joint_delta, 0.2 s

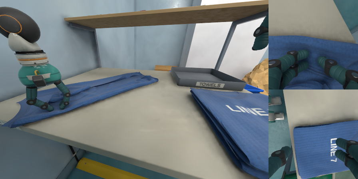R joints 100 71 -54 137 98 -97 91, 366 -159 213, 17 0 -99, 99 -1 17, 80, tips 0 -49 146, 12 48 147, -12 48 147. L joints 51 92 -46 124 81 -73 10, 377 359 20, 1 1 -100, -78 62 0, 15, tips 0 16 145, 12 -16 146, -12 -16 146. Torso joints 427. Base. Head 14 26. Camera 191 23 212, 87 22 -43, 25 -97 0

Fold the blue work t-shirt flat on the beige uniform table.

R501500500500500500500501t500499500i500500500m500501500 L505483499525485483565502t500501500i500500501m500499500 E499500
